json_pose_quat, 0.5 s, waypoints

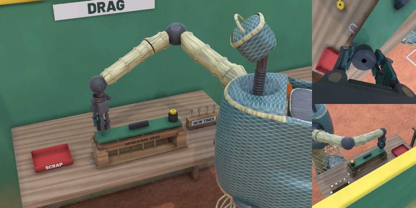R 800 -129 980, -1 0 -100, -85 52 1, 52. Camera 27 1431 2116, 25 -82 -51, -96 -29 0
{"arm": {"position": [0.800, -0.129, 0.980], "rotation": [0.002, 0.489, -0.872, -0.003], "gripper": 0.052}}

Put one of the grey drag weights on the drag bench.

{"arm": {"position": [0.801, -0.131, 1.014], "rotation": [0.002, 0.490, -0.872, -0.003], "gripper": 0.042}}
